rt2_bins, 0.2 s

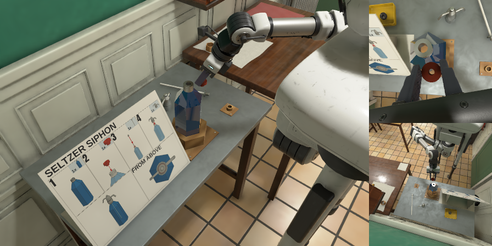R 604 -18 1053, 43 18 -88, 37 -93 0, 31. Base. Camera 72 531 1632, 52 -46 -72, -67 -74 -1

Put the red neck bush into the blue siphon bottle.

0 131 133 131 127 127 131 254 128 128 128
